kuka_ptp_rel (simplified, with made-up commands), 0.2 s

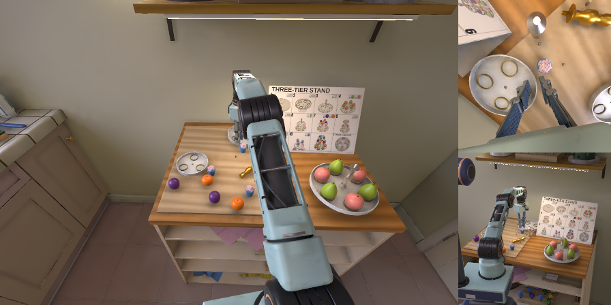R joints 0 63 -10 41 9 77 118, 711 -37 58, 0 0 -100, -83 56 0, 26. Torso joints 327. Base. Camera 3 122 620, 73 -11 -67, -15 -99 0

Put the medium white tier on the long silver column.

PTP_REL {A1 -0.09, A2 0.23, A3 0.00, A4 0.07, A5 0.01, A6 -0.28, A7 0.07}
GRIP(22.1)
